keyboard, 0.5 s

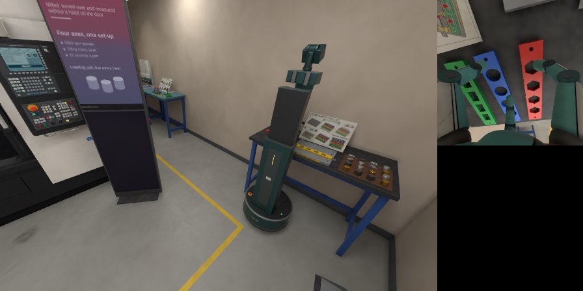R 845 695 1585, 0 100 0, -100 0 -8, 93, tips 0 -54 153, 47 27 153, -48 27 152. Base. Camera 775, 2 50 87, 100 -4 0

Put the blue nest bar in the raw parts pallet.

> a14 f11 w38 e4 x1
